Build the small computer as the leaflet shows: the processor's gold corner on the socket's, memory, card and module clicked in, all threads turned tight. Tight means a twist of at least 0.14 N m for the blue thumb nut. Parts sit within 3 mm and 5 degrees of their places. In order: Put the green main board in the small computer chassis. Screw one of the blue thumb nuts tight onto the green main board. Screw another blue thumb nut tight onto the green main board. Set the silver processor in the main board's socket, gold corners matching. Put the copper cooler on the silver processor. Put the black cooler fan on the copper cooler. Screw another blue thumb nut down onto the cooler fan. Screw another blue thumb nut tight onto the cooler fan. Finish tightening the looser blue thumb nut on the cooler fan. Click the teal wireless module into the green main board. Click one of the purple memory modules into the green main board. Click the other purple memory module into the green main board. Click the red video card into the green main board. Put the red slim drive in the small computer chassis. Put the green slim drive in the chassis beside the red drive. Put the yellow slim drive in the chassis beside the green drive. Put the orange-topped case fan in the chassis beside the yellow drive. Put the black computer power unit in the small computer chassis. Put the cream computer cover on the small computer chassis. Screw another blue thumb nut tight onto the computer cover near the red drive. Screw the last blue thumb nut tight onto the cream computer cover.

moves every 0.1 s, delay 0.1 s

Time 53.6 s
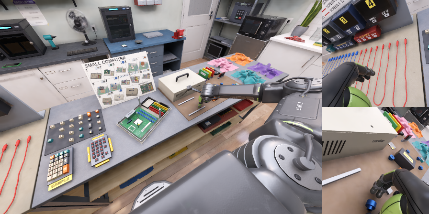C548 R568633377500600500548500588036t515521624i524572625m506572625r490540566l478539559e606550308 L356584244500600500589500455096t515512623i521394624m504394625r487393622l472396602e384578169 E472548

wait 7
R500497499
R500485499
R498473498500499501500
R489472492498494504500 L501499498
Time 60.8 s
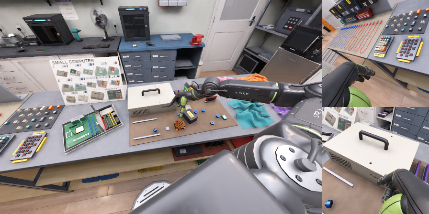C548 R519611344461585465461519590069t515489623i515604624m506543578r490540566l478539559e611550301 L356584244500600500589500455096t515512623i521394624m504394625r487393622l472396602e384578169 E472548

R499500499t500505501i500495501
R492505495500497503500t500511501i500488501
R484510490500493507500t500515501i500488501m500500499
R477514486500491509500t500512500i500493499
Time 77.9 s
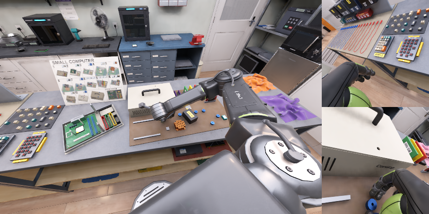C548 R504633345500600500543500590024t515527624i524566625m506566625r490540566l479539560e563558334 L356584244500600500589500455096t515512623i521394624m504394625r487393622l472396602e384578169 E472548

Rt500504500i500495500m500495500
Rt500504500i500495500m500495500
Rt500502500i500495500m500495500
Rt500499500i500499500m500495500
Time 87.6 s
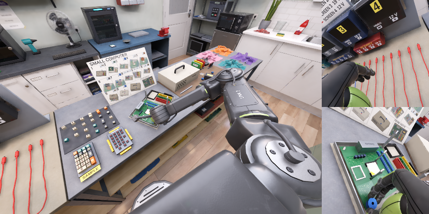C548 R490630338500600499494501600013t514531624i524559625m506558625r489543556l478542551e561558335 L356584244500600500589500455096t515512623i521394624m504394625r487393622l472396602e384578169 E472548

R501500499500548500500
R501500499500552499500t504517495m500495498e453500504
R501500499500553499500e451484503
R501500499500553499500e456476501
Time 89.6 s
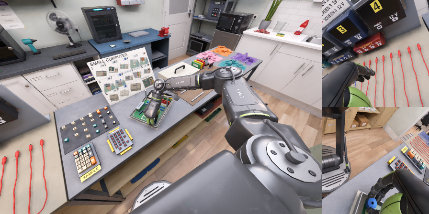C548 R489631338502600500431501428013t516531624i524560626m507559625r489543556l478542551e567555334 L356585244501600500589500455096t515512623i521394624m504394625r487393622l472396602e384578169 E472548

R502499501500539501500t504516495i497488496m499494497
R502499501500523501500
hold
hold
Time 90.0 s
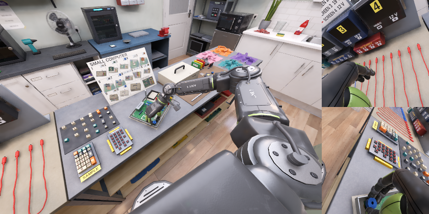C548 R489631338501600499410500457013t516531625i524560626m506558625r489543556l478542551e575553331 L356585244500600500589500455096t515512623i521394624m504394625r487393622l472396602e384578169 E472548

hold
R501499499t502512497i498491497m500496499
R501499499500497500500t500504499i499497499m500499500
R501500499500486500500t500499500i500501500m500501500
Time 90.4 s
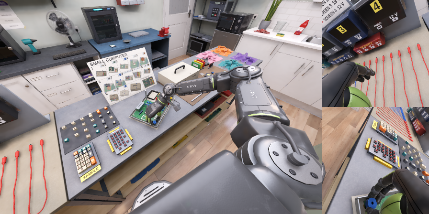C548 R489631338501600499410500456014t516531625i523561626m506558625r489543556l478542551e574553331 L356585244500600500589500455096t515512623i521394624m504394625r487393622l472396602e384578169 E472548

R501500498500473500500t500497500i500503500m500503500
R501500498500461500500t500495500i500505500m500506500
R501500498500452500500t499494500i500507500m500509500r500498504l501498503e460503511
R501499498500448500500t499497500i500504500m500508500r500499503l500499503
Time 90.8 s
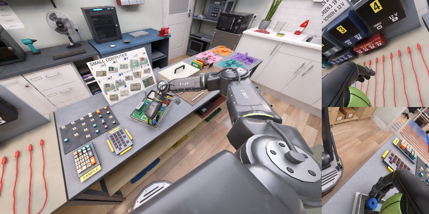C548 R489631337501600499448500415024t516526625i523566626m506564625r490543557l478541552e562556335 L356584244500600500589500455096t515512623i521394624m504394625r487393622l472396602e384578169 E472548

R501498499501448500500m500504500r500498507l501498505
R501498499500448500500r500500504l500499503
R502499500500448499500t499501499r500500504
R502500500501447500500r500500502l500500502
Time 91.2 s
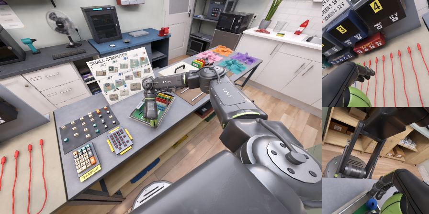C548 R490630337500600499525499403028t515525625i523568626m506569625r490541563l478539556e544556336 L356584244500600500589500455096t515512623i521394624m504394625r487393622l472396602e384578169 E472548

R502499500501448500500r500500502
R502499501501448499500r500500502l501500502
R502500501501448500500e477490498
R502499500501447500500r500499501l501500501
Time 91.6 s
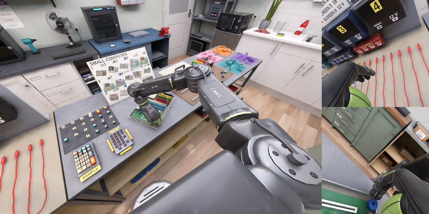C548 R490630337500600499587500451028t515526624i523569626m506569625r490541565l479539559e533553336 L356584244500600500589500455096t515512623i521394624m504394625r487393622l472396602e384578169 E472548

R502499501501448500500l500500501
R501499501500448500500
R501499500500449500500
R501499501500448500500
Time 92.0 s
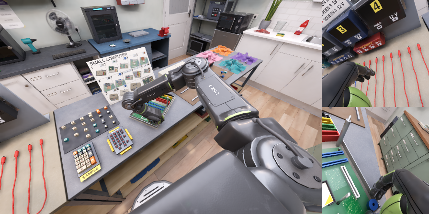C548 R490630338500600500596500528027t515526624i523568626m506569625r490540566l478539559e531547336 L356584244501600500589499455096t515512623i521394624m504394625r487393622l472396602e384578169 E472548

R501499501500448500500e510482501
R501499500500448500500
R501499500500448500500
R501500500500449501500e532494501
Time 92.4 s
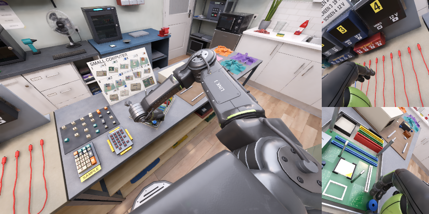C548 R490631338500600499546501589027t515526624i523568626m506569625r490540566l478539559e538541336 L356585244501600500589500455096t515512623i521394624m504394625r487393622l472396602e384578169 E472548

R500499499500450501500e544503501
R501499499500455501500e547505499
R501499500500463501500e542510496
R501499500501479501500
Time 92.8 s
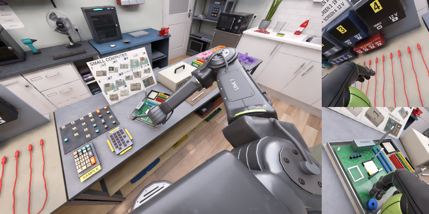C548 R489630338500600499479501598027t515526624i523568626m506569625r490540566l478539559e556543336 L356584244500600500589500455096t515512623i521394624m504394625r487393622l472396602e384578169 E472548

hold
R500499501500500500500
hold
R501499500
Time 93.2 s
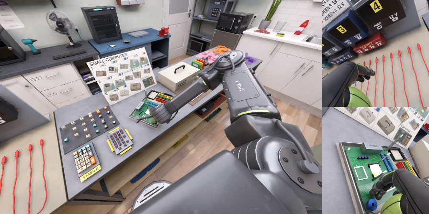C548 R489630338500600499474501596027t515526624i523568626m506569625r490540566l478539559e559543336 L356585244501600500589499455096t515512623i521394624m504394625r487393622l472396602e384578169 E472548

Rt500503500i500493499m500496500
hold
R501500500500501500500m500496500
R500500501500502500500t500498500i500496500m500496500
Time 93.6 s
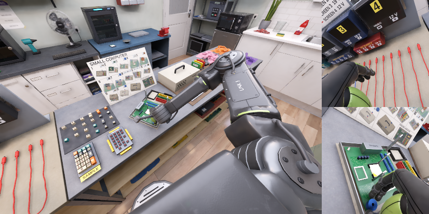C548 R489630338500600499474501597021t515527624i523562625m506565625r490540566l478539559e558543336 L356584244500600500589500455096t515512623i521394624m504394625r487393622l472396602e384578169 E472548

Ri500496500m500496500
R501499500500501500500m500496500
R501499499500502500500i500496500m500495500
Ri500496500m500496500
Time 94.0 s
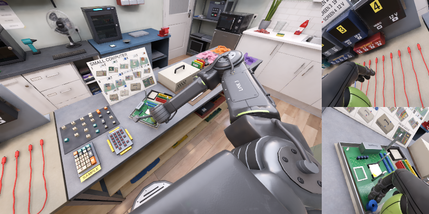C548 R489630338500600499477501597019t515525624i523558625m506560625r490540566l478539559e557543336 L356584244501600500589499455096t515512623i521394624m504394625r487393622l472396602e384578169 E472548

R501499499500503501500i500496500m500495500
R502499499500514501500i500501500m500498500
R502500499500527500500t501506499i500498499m500498499
R502500499500539499500t501512498i499495498m500495497r500500497l501500498
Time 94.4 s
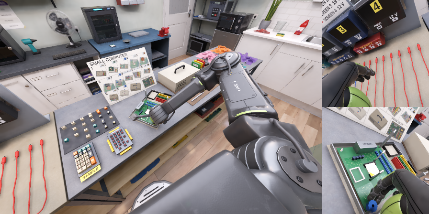C548 R489630338499600499498501600016t515526624i524556625m506558626r490540566l478539559e553545336 L356584244500600500589500455096t515512623i521394624m504394625r487393622l472396602e384578169 E472548

R502500499500548500500t502517496i498492497m500492496
R501499499500551500500m500492496r500500497l501501497
R501499499500552500500t502516496i498491497m499490496r500500497e469510499
R501499498500553500500l501500498e469497498
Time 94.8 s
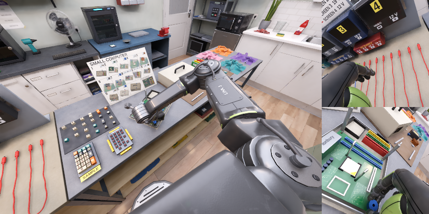C548 R490631338500600500567501574013t514529624i523555625m506558625r490540562l479540556e539552337 L356584244500600500589500455096t515512623i521394624m504394625r487393622l472396602e384578169 E472548

R501499498500553500500r500500497l500500498e471494497
R501499498500552500500l500500498e478496497
R500499498500551500500t503515496m500490495r500501497l500500498
R500499499500552501500
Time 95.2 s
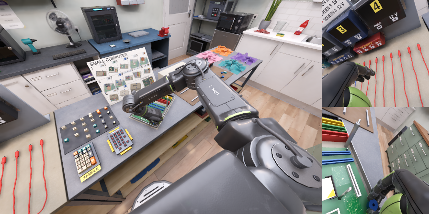C548 R490631338501600501600499503012t515530624i524556626m505558626r490540559l479540554e531551335 L356585244500600500589500455096t515512623i521394624m504394625r487393622l472396602e385578169 E472548

R500499499500552501500i498490496r500501498l500501498
R499499499500552501500e508509501
R499499499500552501500
R499499500500552501500t501514496r500501499l500501499
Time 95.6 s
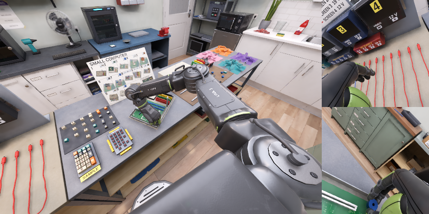C548 R490630337501600500572499431012t515529624i524556626m506557626r490541557l478541552e534555336 L356584244501600500589499455096t515512623i521394624m504394625r487393622l472396602e384578169 E472548

R498499500500552501500
R498499501500552501500
R499499501501552502500
R499499501501553502500
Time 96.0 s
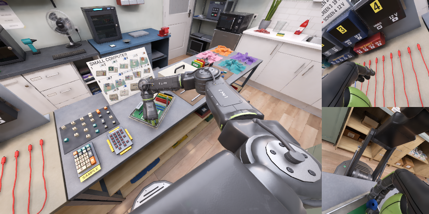C548 R489630337502600500502500400012t516529624i524556626m506557625r490542556l478542551e548558336 L356584244500600500589500455096t515512623i521394624m504394625r487393622l472396602e384578169 E472548

R499499502501552501500
R499499502501552501500
R499499503501552501500
R500499503500547501500
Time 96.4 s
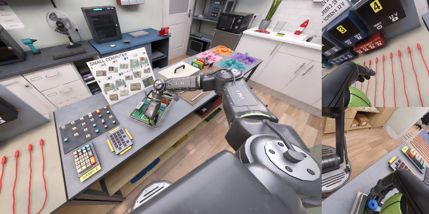C548 R489630337502600499430501429012t516529624i524556626m506557625r490542556l478542551e567557333 L356584244500600500589500455096t515512623i521394624m504394625r487393622l472396602e384578169 E472548

R500499502501537502500i498489496m500492497r500501499
R500498502501522502500
hold
hold
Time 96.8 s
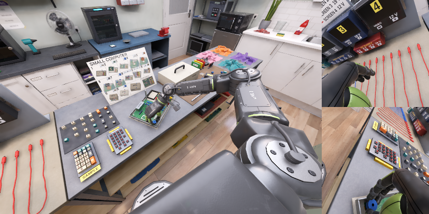C548 R489630337501600498409500457012t515529624i525555625m506557626r490543556l478542551e575555331 L356584244500600500589500455096t515512623i521394624m504394625r487393622l472396602e384578169 E472548

hold
Rt500512497i497493497m500494497
R501499501501497500500t500504499i499498499m500498499
R501499501501485500500t500499500i500501500m500501500
R501499501501472500500t500497500i501503500m500503500
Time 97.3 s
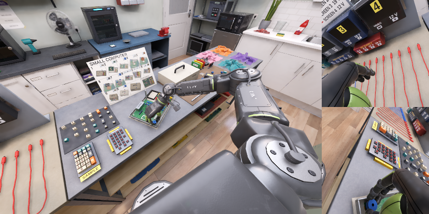C548 R489630337501600499411500454013t516528624i525557626m506558626r490543556l478542551e573556331 L356584244500600500589500455096t515512623i521394624m504394625r487393622l472396602e384578169 E472548

R501499501501460500500t499495500i500504500m500505500
R501500499500451500500t499493500i500511499m500512499r500498504l501498502
R502499499500448500500t499497500i499511499m500509499r500499504l500499503
R502499499500447500500t500502500i498510499m500505500r500498507l501498505
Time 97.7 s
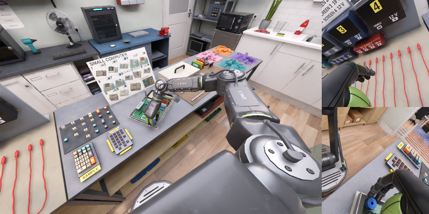C548 R489630337501600500456500410028t515522624i525565625m506566625r490542558l478541552e558559335 L356584244500600500589500455096t515512623i521394624m504394625r487393622l472396602e384578169 E472548

R502499499500447500500i499502500e453497505
R502499499500448500500i499498500m500499500r500500504l500500502
R502499499501447500500r500500502l500500502
R503500499501447499500r500500502
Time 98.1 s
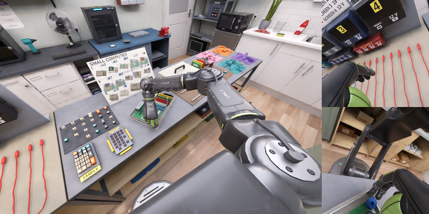C548 R489630337500600499534499406028t515525624i524569625m506568625r490541564l478540556e541558336 L356584243500600500589500455096t515512623i521394624m504394625r487393622l472396602e384578169 E472548

R502499501501448499500l500500502
R502499501501447500500r500500501e477484498
R502499500501448500500r500500501l500500501e481478499
R502499501501448500500
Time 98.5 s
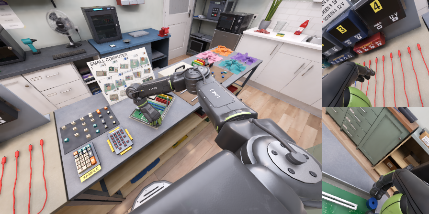C548 R490631337499600500592500460028t515525624i523568625m506568625r490540565l478540559e531552336 L356585244500600500589500455096t515512623i521394624m504394625r487393622l472396602e384579169 E472548

R502500500500448499500
R501498501500448499500
R502500501500449500500
R501499501500449500500
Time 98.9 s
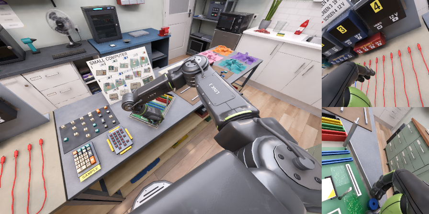C548 R490629338500600500592500538027t515525624i523568625m506568625r490540566l478540559e532545336 L356583244500600500589500455096t515512623i521394624m504394625r487393622l472396602e384577169 E472548

R500499500500448500500
R501499500500448500500
R501499500500448500500e532490502
R500499499500450501500e542503501
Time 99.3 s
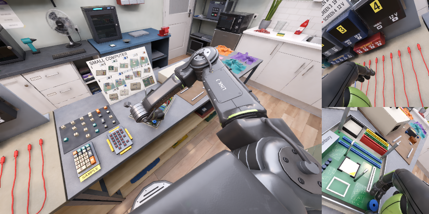C548 R490629338500600499536501593027t515525624i523568625m506568625r490540566l478540559e542539336 L356583244501600500589499455096t515512623i521394624m504394625r487393622l472396602e384577169 E472548

R500500499500456501500e545509499
R501500500500463501500e544508497
R501499500500478501500
R501499500
